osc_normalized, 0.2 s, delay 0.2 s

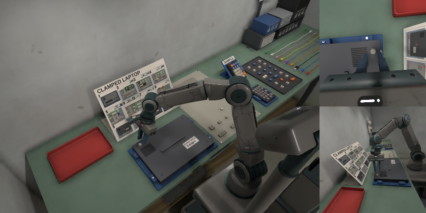R 447 334 85, -2 31 -95, 100 6 0, 25. Base. Camera -131 597 986, 58 -37 -73, -56 -83 -2

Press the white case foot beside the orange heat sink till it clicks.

[0.002, -0.001, 0.000, 0.000, 0.000, 0.000, 0.54, 0.000, 0.000, 0.000]
